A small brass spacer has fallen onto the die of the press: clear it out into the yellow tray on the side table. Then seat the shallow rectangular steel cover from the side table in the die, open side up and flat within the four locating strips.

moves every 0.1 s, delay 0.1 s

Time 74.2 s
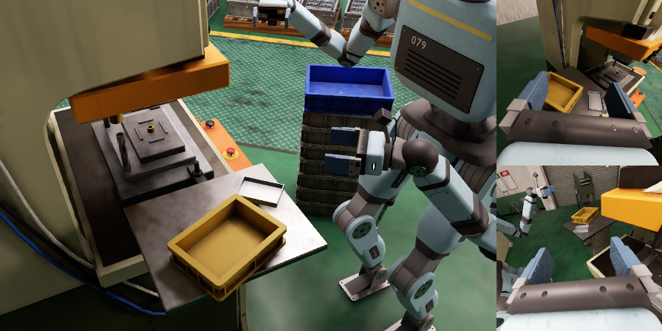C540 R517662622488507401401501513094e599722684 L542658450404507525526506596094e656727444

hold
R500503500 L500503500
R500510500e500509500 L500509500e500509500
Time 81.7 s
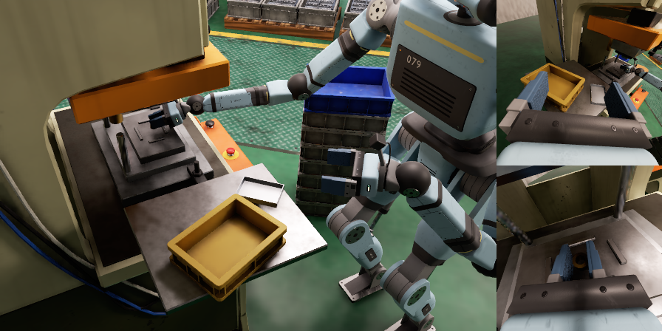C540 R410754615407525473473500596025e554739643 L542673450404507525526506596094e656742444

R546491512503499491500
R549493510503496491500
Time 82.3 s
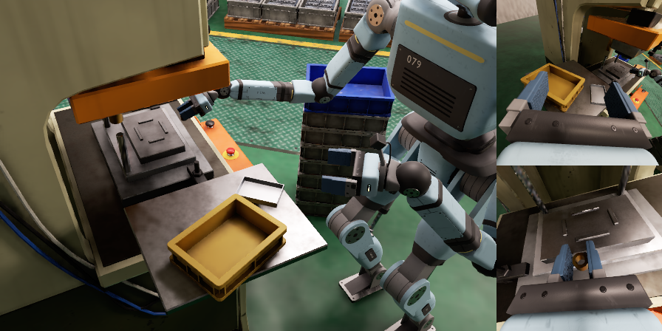C540 R439749618418542462457498590025e575744661 L542672450404507525526506596094e656742444

R538495491503481495500e513485538
R538495491503481495500
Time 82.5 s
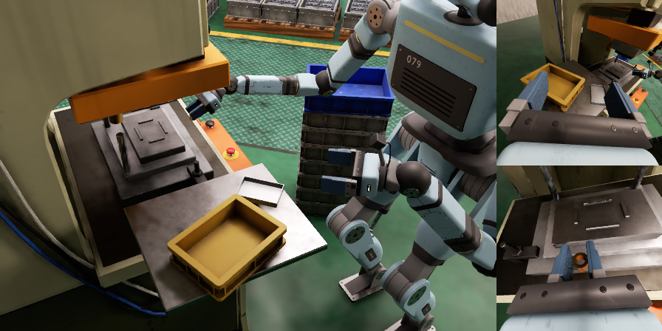C540 R448748616425546452445498584025e578741669 L542672450404507525526506596094e656742444

R539494491503482495500
R539492491503482495500
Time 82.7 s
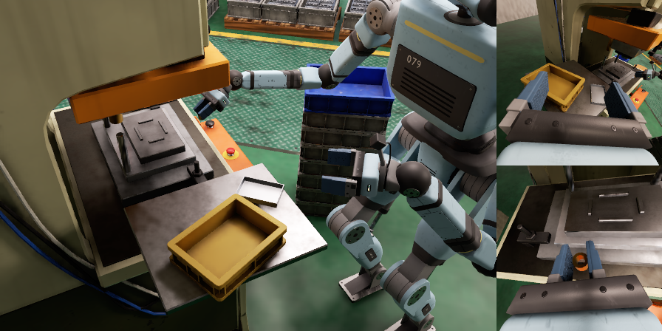C540 R456747615434550444435498576025e581737677 L542672450404507525526506596094e656742444

R540485491503482496500
R541475490503483497500
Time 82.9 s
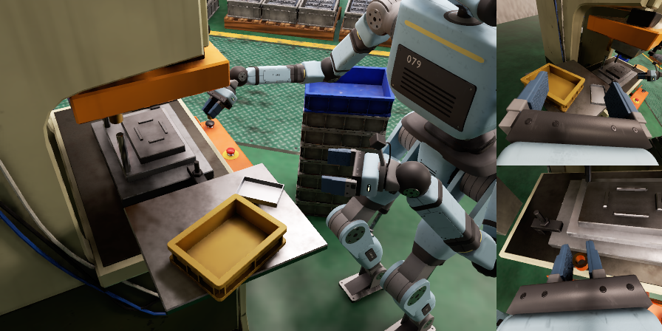C540 R465745613443553437425499566025e583733683 L542672450404507525526506596094e656742444

R537465488502486497500
R531459488502490498500
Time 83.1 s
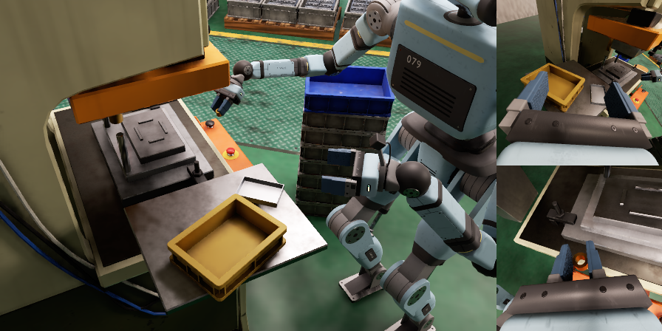C540 R474738611452555432418499557025e584729688 L542672450404507525526506596094e656742444

R527456488502492499500e496485514
R524453489501494500500e494487511
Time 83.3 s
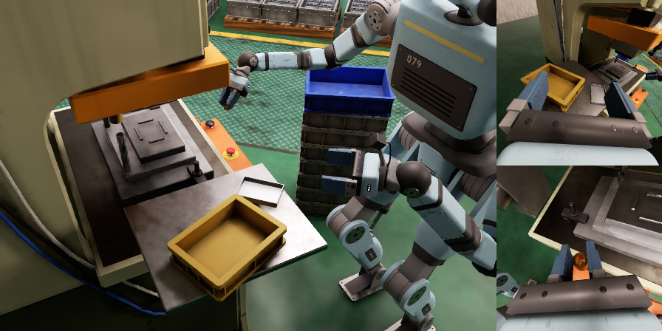C540 R481729608457557430414498552025e584726691 L542672450404507525526506596094e656742444

R523452489501494500500e491485511
R523453489501494500500
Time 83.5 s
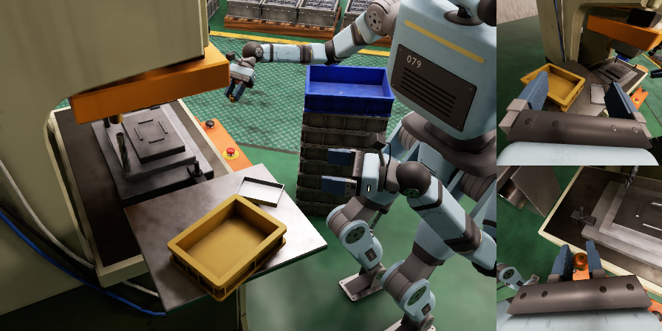C540 R486718606460557429412498548025e582723694 L542673450404507525526506596094e656742444

R523453489501495500500
R523453488501495500500
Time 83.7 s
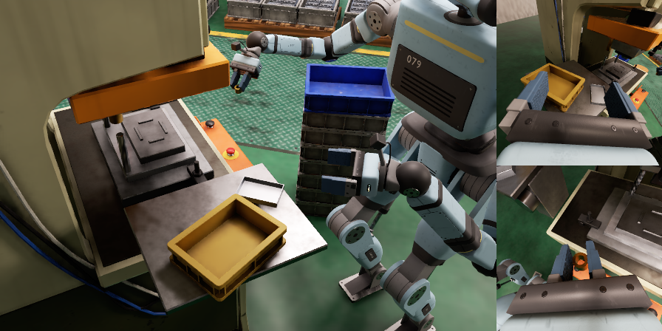C540 R491708603463558428410497544025e579719696 L542672450404507525526506596094e656742444

R523453487501495500500
R523453485501495499500
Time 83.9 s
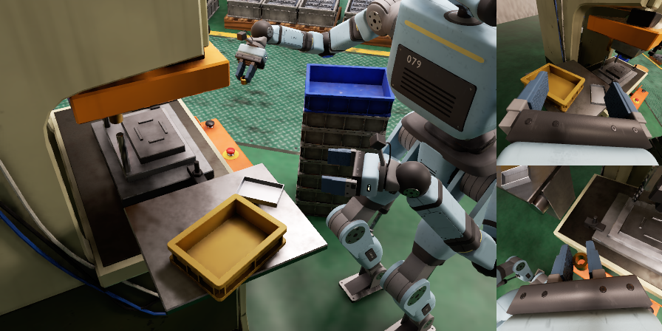C540 R496698601465559427409497541025e575715698 L542672450404507525526506596094e656742444

R522455481501496498500
R521457476501497498500
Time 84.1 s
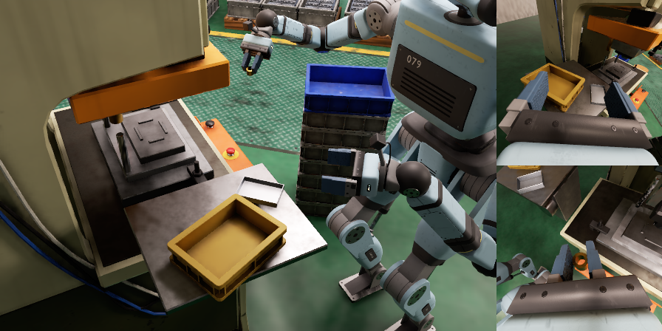C540 R502688597468560427408497538025e569709699 L542672450403507525526506596094e656742444

R520460470500498497500
R519464467499500496500
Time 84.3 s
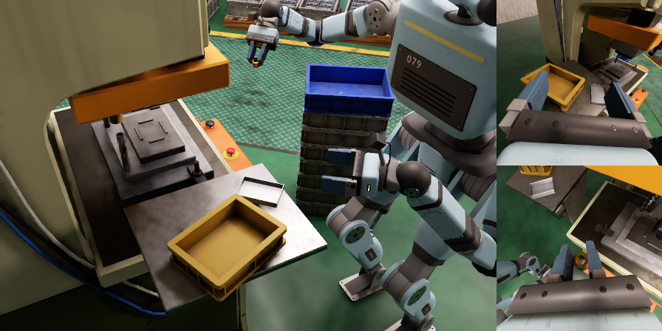C540 R506678591470561427407498536025e560701699 L542672450403507525526506596094e656742444

R515472468499501496500e465454499
R511479471499501496500e469470492
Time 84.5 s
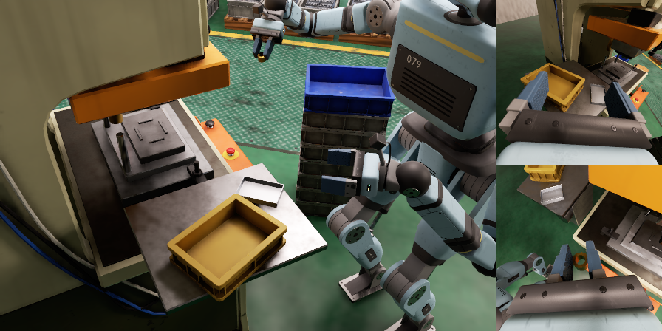C540 R510671584472562427407502537025e553690699 L542673450403507525526506596094e655742444

R509482473499502496500e467500471
R508484468499503495500e462515457
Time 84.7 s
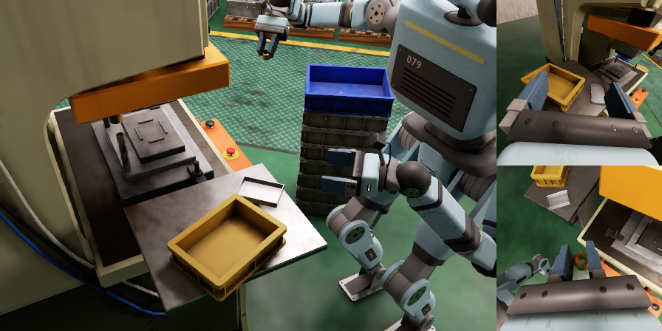C540 R513667578473563427408504538025e545690693 L542672450403507525526506597094e656742444

R508486462499504495500e460512451
R508486457499504494500e460508445
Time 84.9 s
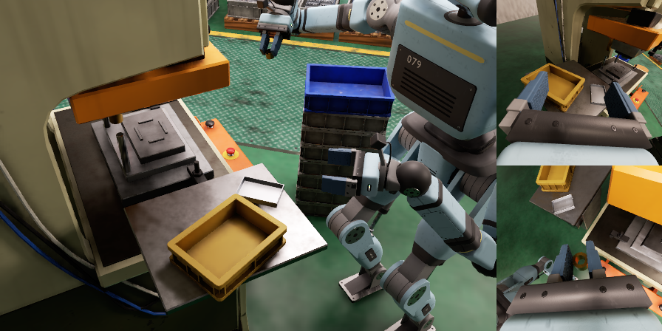C540 R515664571473563427409508541025e537692682 L542672450403507525526506596094e655742444

R509485453499505493500e460506437
R508487450499506493500
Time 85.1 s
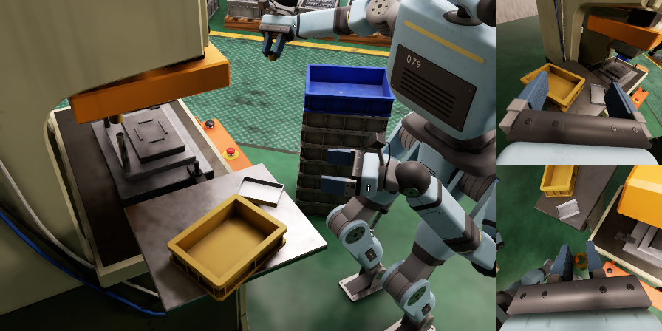C540 R516661561474564428411513544025e528694669 L542672450403507525526506597094e656742444

R506490448499505494500
R503494448499504495500
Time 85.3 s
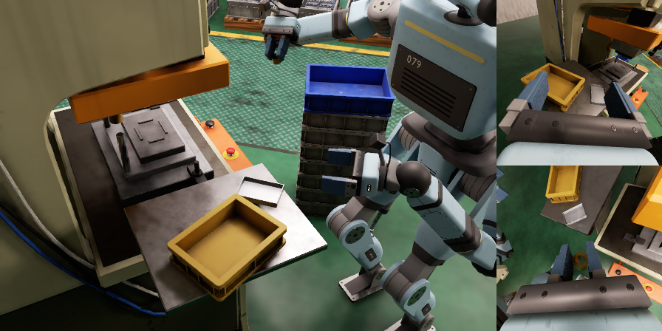C540 R518658550474565429414518548025e521694654 L542673450403507525526506597094e655742444

R501497447499504496500
R498501448499503497500
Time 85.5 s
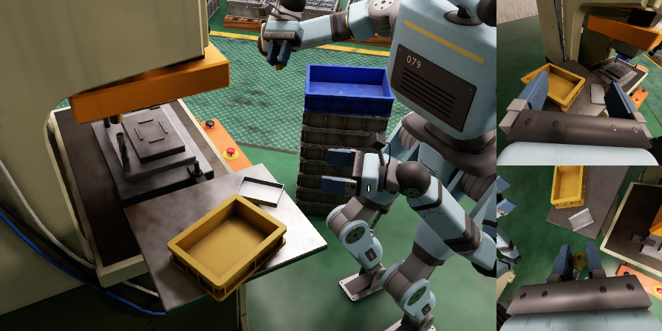C540 R519657538474566429416521550025e517694641 L542673450403507525526506597094e655742444

R494506448500501498500
R491510449
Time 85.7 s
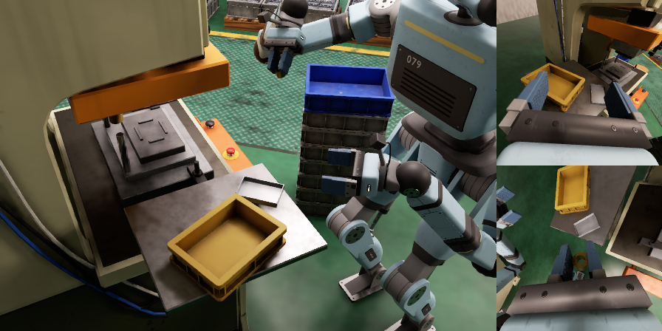C540 R518657526475566430417523551025e515693629 L542672450403507525526506597094e655742444

R488514450500499501500
R486517452500499502500
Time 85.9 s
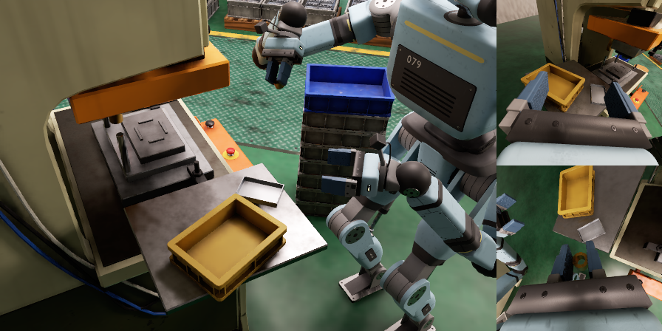C540 R516660515475567430417523551025e515694620 L542673450403507525526506597094e655742444

R484519454501498503500
R482522455501497503500
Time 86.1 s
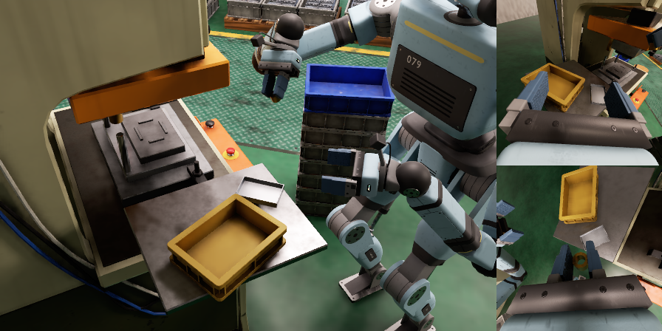C540 R513664504475567430416521551025e515694613 L542672450403507525526506597094e655742444

R481524456500496503500
R481524456500496504500
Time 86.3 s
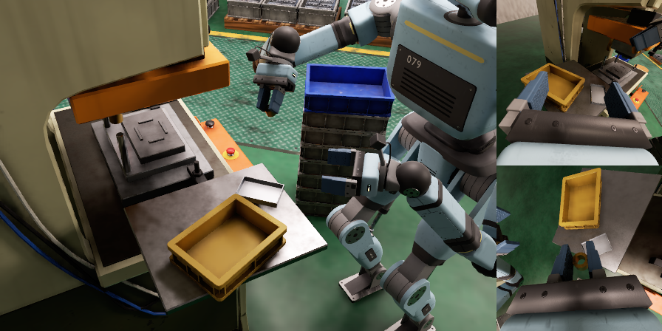C540 R509669494475567430415519549025e516695607 L542672450403507525526506596094e655742444

R481523457501497504500
R481523457501497504500
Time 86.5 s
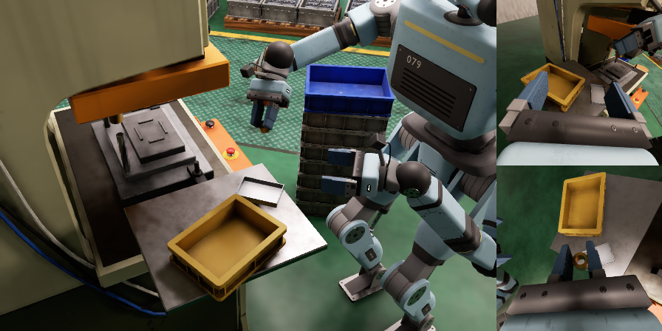C540 R505674484475567430413516546025e517694600 L542673450403507525526506596094e655742444

R480524456501496504500
R480524456501496504500
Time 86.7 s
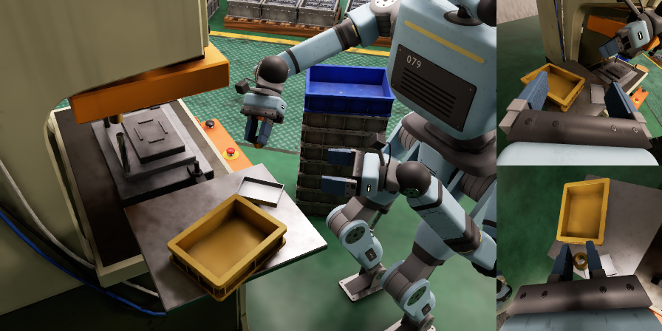C540 R502678474475567430411513544025e519694593 L542672450403507525526506596094e655742444

R480524457500497504500
R481524457500497504500
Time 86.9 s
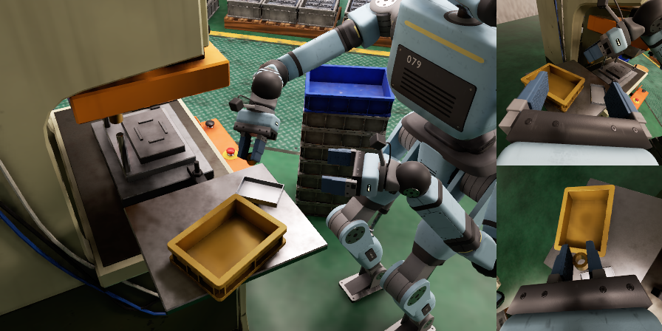C540 R498683464475567430410510542025e521692585 L542673450403507525526506596094e655742444

R481524457501497504500
R481524457501497504500
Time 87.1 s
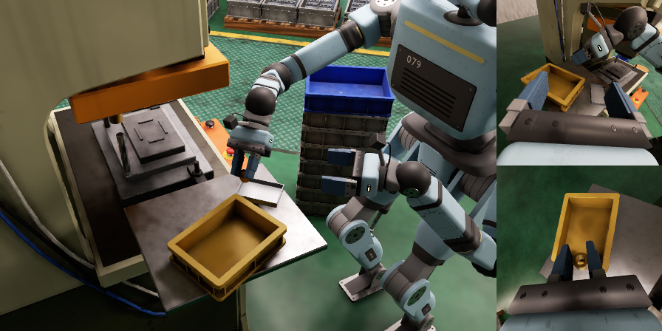C540 R494688454475567430408507539025e523690577 L542672450403507525526506597094e655742444

R481523458501497503500
R483521463501497503500
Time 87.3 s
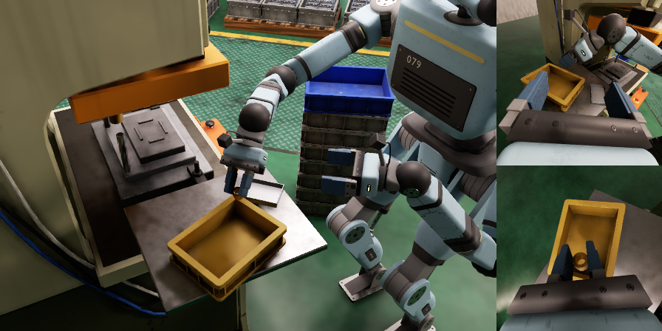C540 R490693444475567430407504537025e527687567 L542673450403507525526506597094e655742444

R486518469500497503500
R489514477500498502500
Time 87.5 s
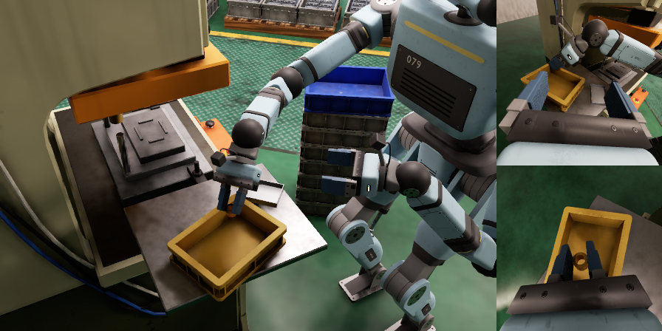C540 R487698436475568430406502535025e531683559 L542673450403507525526506597094e655742444

R491510485500499502500
R494506492
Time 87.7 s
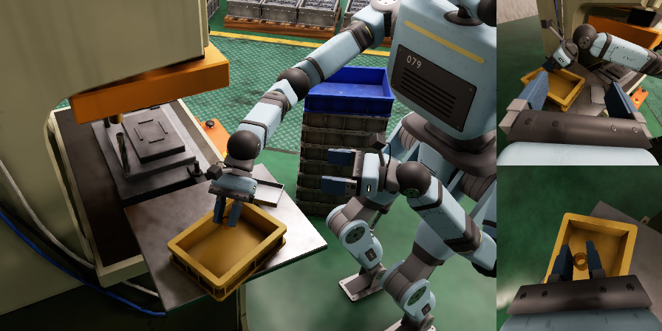C540 R485700431475567430406500534025e535681554 L542673450403507525526506596094e655742444

R496504498
hold
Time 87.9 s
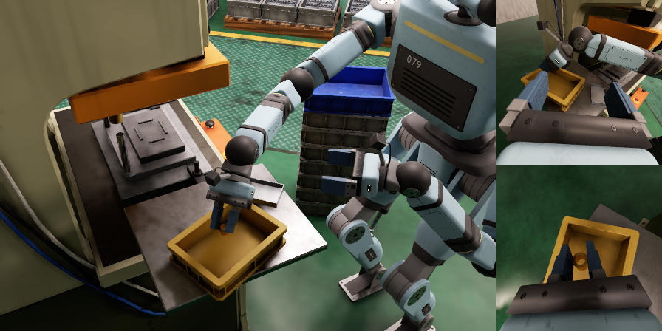C540 R484701429475567430406500533025e535680553 L542673450403507525526506596094e656742444

hold
hold
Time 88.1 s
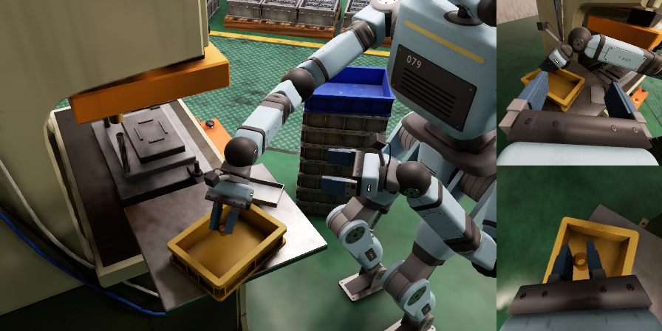C540 R484701430475567430406500534025e535680553 L542672450403507525526506596094e656742444

R500506499
R499513498
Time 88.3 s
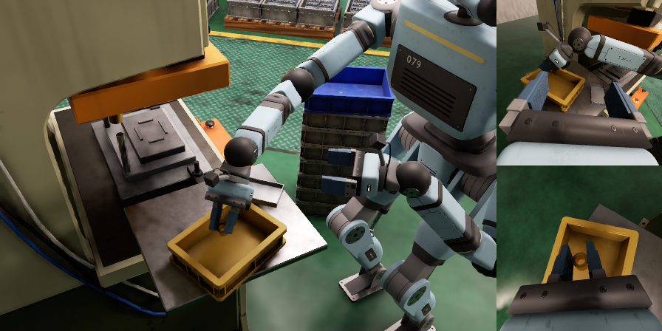C540 R484701429475567430406500534025e536681553 L542672450403507525526506596094e656742444

R498521497
R498526497
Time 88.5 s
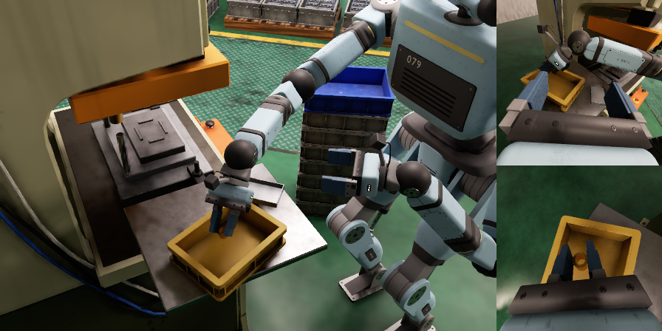C540 R483705429475567430406500534025e537681552 L542672450404507525526506596094e656742444

R498527497
R499524497
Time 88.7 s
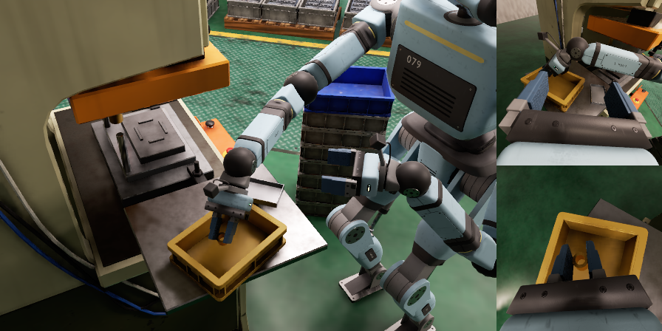C540 R483711428475567430406500533025e539683550 L542673450404507525526506596094e655742444

R499521498
R499518499
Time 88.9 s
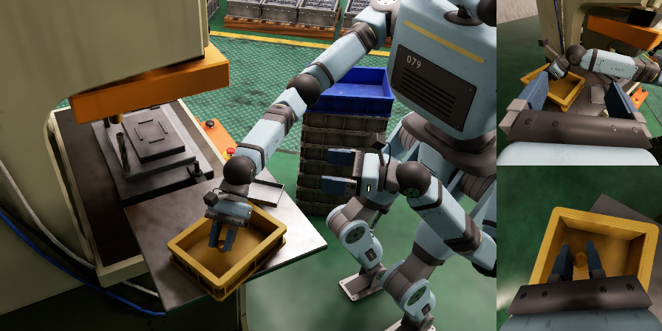C540 R483716428475567430406500533025e541683548 L542673450404507525526506596094e655742444

R500514500
R500511500500500500519
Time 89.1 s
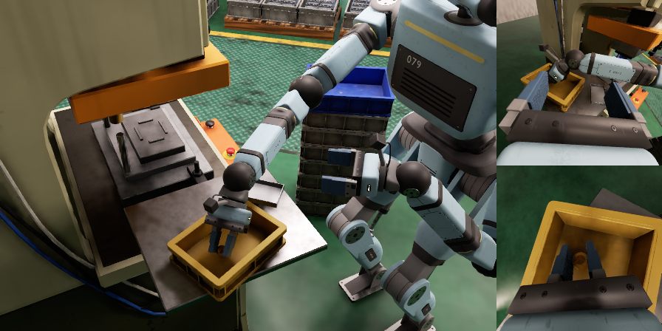C540 R483720427475567430406500533025e542684548 L542672450404507525526506596094e655742444

hold
R500501500
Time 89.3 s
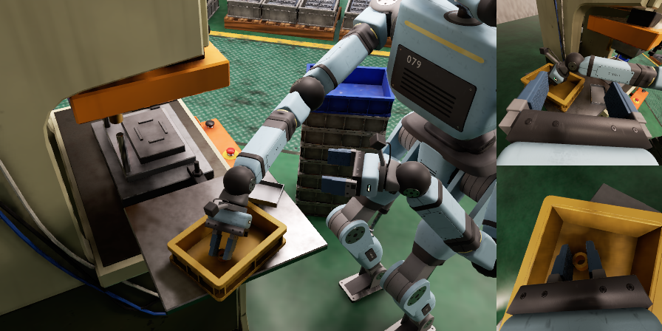C540 R483722427475567430406500533028e543684547 L542672450404507525526506596094e655742444

hold
hold
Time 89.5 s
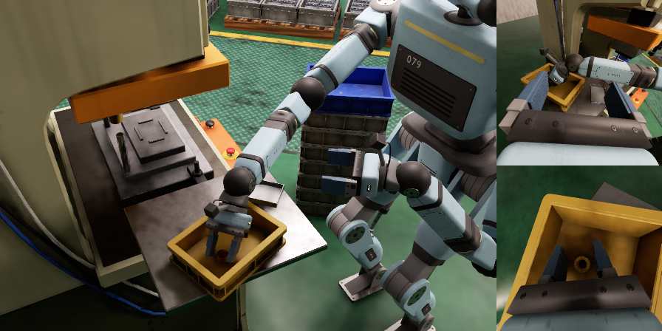C540 R483722427475567430406500533044e543684547 L542672450404507525526506596094e656742444

hold
R500494500
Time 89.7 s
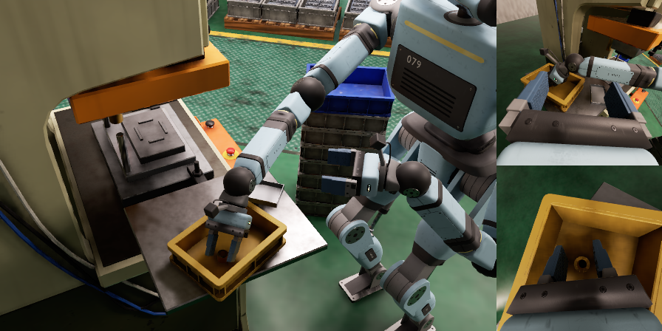C540 R483722427475567430406500533044e543684547 L542672450404507525526506596094e656742444

R500486500
R500475501
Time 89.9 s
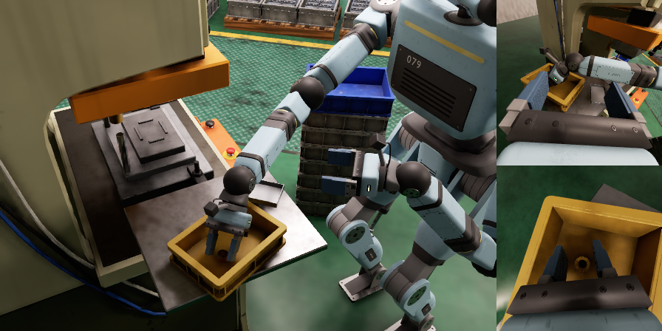C540 R483719427475567430406500533044e542684548 L542673450404507525526506596094e656742444

R501467504
R504463514e481506524
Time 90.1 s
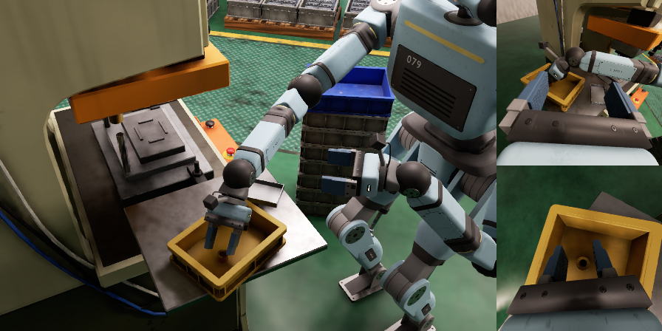C540 R483712428475567430406500534044e539682550 L542672450404507525526506596094e656742444

R506465526500499500495
R508478538
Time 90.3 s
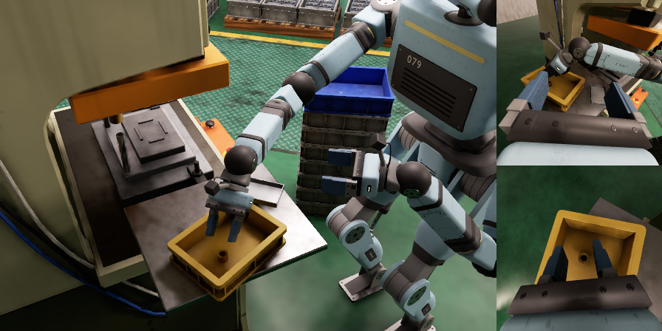C540 R484704433475567430406500533040e533685558 L542673449404507525526506596094e656742444

R510492547499498500496
R511503550498498501500
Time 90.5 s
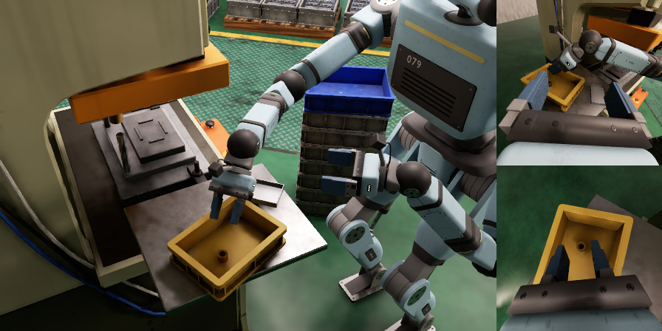C540 R486702444475566429405499532036e527691570 L542672450404507525526506596094e656742444

R510506549498499501500
R510508549497499501500
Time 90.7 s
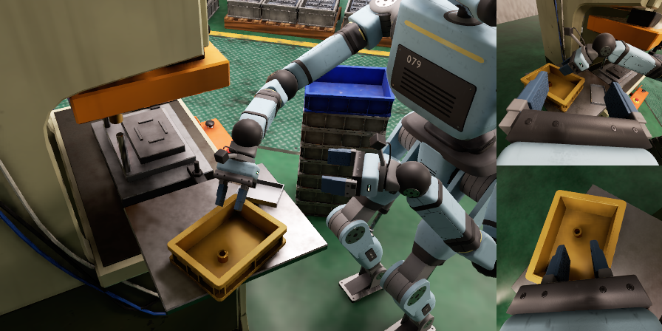C540 R489703455475565428405499532036e524697582 L542673450404507525526506596094e656742444

R509509548496499501500
R509511549495499501500
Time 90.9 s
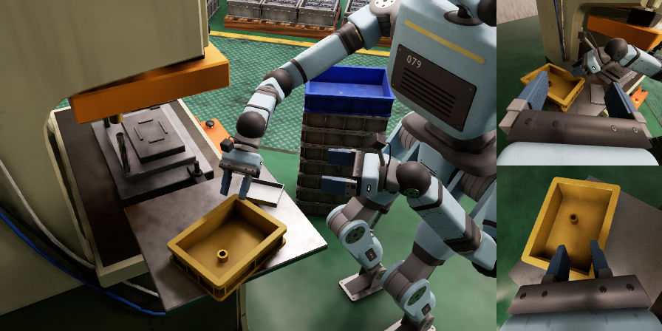C540 R491704465475562426405499532036e522702594 L542672450404507525526506596094e656742444

R508512548495499501497
R507513548494499501500
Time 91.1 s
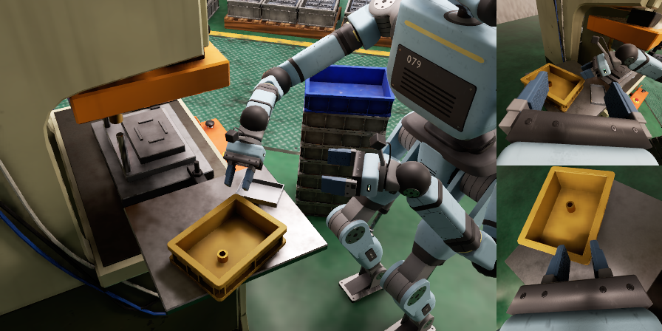C540 R493707476474559423405499531036e522707606 L542672450404507525526506596094e656742444

R507513547493500502500
R507514546493500502500
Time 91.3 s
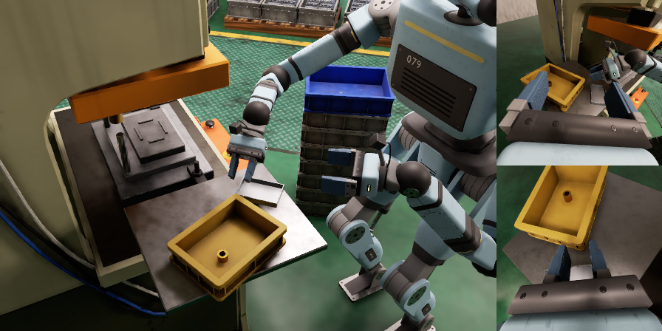C540 R494709487473554420405499531033e524712618 L542673450404507525526506596094e656742444

R506513543494500501500
R505512536495500501500
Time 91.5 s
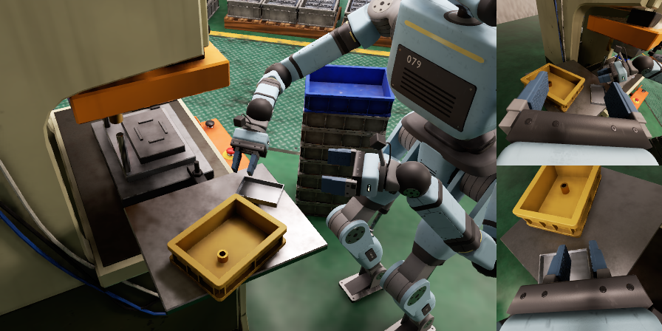C540 R496712496473550418405500531033e527715629 L542672450404507525526506596094e656742444

R504509528495500501500
R502507520
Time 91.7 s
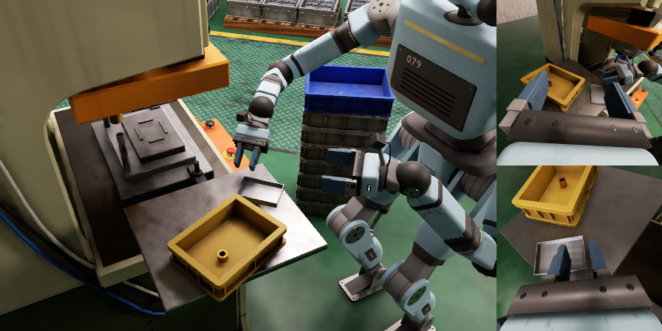C540 R497714503472547416405500531033e529717636 L542672450404507525526506596094e656742444

R501504513498500501500
R501502506
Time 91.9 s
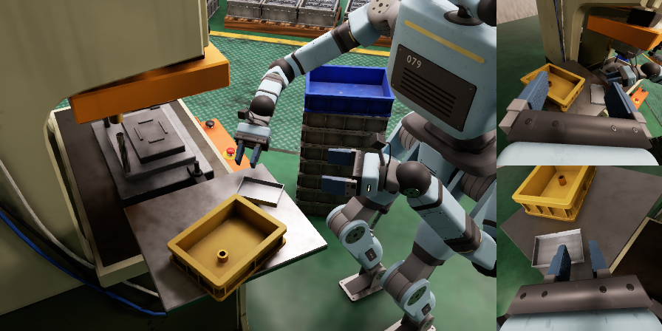C540 R497715506472546415405500531033e530717640 L542672450404507525526506596094e656742444

hold
hold
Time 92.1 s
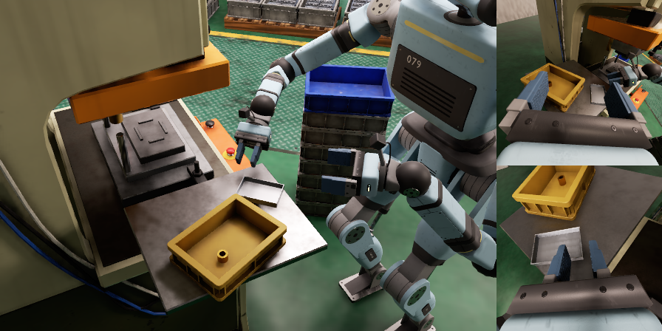C540 R497715506472545415405500531033e531717641 L542673450404507525526506596094e656742444

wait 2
R498502495
R496505489
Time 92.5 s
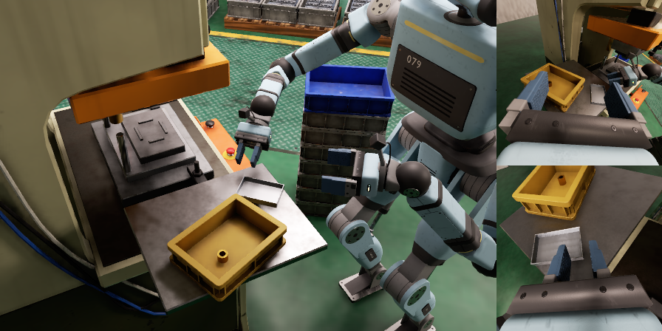C540 R497715506472545415405500531033e530717640 L542672450404507525526506596094e656742444

R494508483
R493510479
